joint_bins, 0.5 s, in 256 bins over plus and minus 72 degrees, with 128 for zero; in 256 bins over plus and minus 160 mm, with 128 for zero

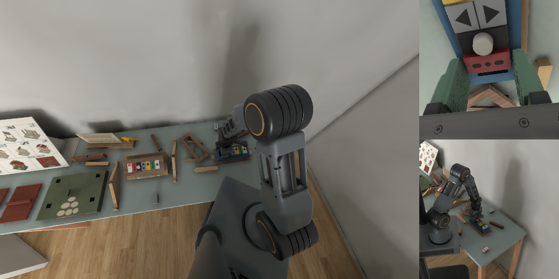R joints -43 37 123 0 21 100, 329 251 67, -1 0 -100, -85 -53 1, 50. Torso joints 565. Base. Head 24 61. Camera 1 193 775, 45 20 -87, 40 -92 0

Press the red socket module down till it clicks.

128 125 128 128 131 128 67 128 128 128 128 128 128
